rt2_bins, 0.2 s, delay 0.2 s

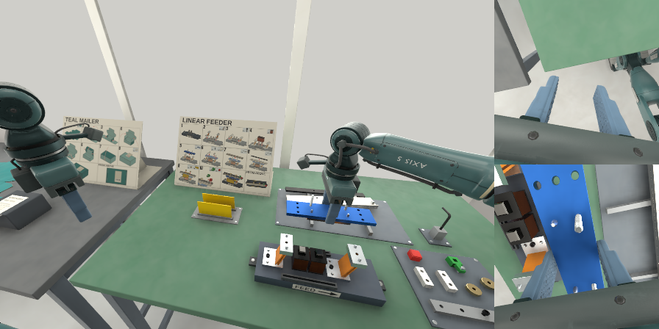R 520 -122 144, 0 0 -100, 100 3 0, 50. L 329 413 233, 1 0 -100, -43 -90 -1, 45. Base. Head 11 31. Camera 118 18 512, 84 17 -52, 20 -98 0

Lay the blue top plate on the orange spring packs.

0 126 129 125 128 128 128 165 128 128 128 128 128 128 150 128 128 128 128 128
